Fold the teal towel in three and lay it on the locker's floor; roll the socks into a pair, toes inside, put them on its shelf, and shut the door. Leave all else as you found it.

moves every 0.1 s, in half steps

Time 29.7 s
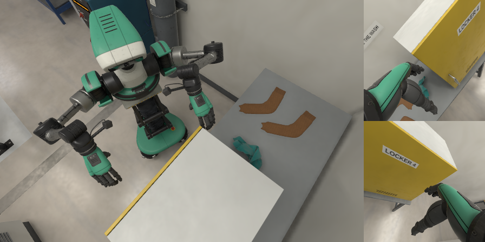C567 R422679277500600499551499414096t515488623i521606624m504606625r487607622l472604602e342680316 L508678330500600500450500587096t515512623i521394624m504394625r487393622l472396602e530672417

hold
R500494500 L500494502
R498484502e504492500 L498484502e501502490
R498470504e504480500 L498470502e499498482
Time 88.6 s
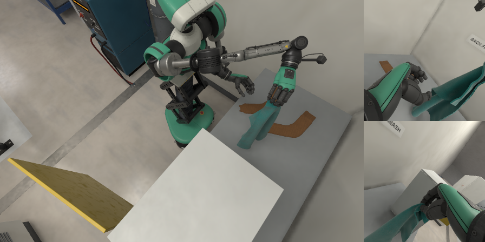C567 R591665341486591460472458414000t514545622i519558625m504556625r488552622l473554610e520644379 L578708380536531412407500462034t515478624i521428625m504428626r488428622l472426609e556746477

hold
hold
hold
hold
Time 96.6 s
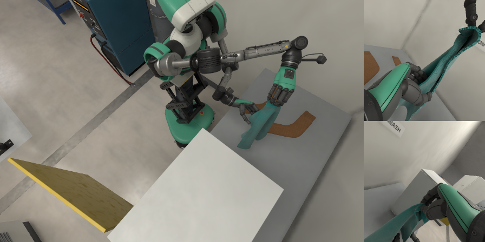C567 R591665341486591460472458414000t514545622i519558625m504556625r488552622l473554610e520644379 L580711341536528411407500462037t514479624i521428625m504427625r488427622l472425609e565730448

hold
hold
hold
hold
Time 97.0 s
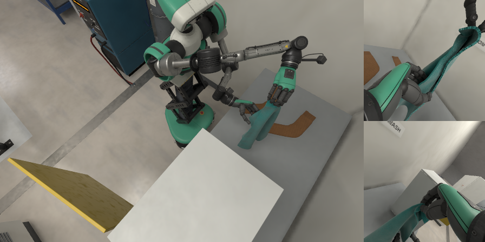C567 R591665341486591460472458414000t514545622i519558625m504556625r488552622l473554610e520644379 L580711341536528411407500462037t514479624i521428625m504427625r488427622l472425609e565730448

hold
hold
hold
hold
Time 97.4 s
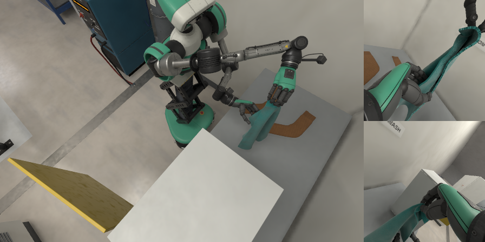C567 R591665341486591460472458414000t514545622i519558625m504556625r488552622l473554610e520644379 L580711341536528411407500462037t514479624i521428625m504427625r488427622l472425609e565730448

hold
hold
hold
hold
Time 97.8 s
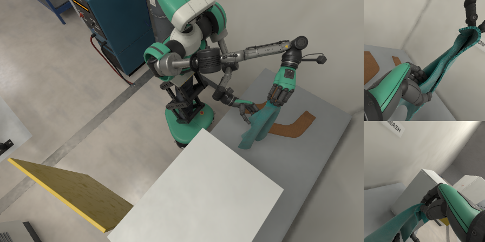C567 R591665341486591460472458414000t514545622i519558625m504556625r488552622l473554610e520644379 L580711341536528411407500462037t514479624i521428625m504427625r488427622l472425609e565730448

hold
hold
hold
hold
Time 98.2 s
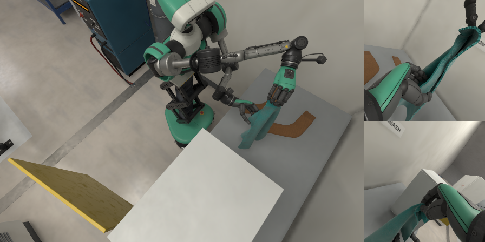C567 R591665341486591460472458414000t514545622i519558625m504556625r488552622l473554610e520644379 L580711341536528411407500462037t514479624i521428625m504427625r488427622l472425609e565730448

hold
hold
hold
hold
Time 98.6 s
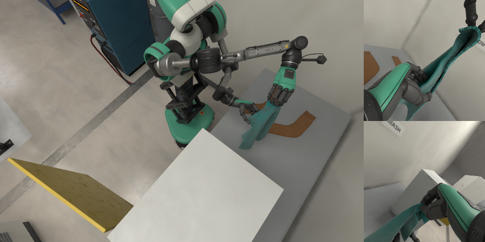C567 R591665341486591460472458414000t514545622i519558625m504556625r488552622l473554610e520644379 L580711341536528411407500462037t514479624i521428625m504427625r488427622l472425609e565730448

hold
hold
hold
hold
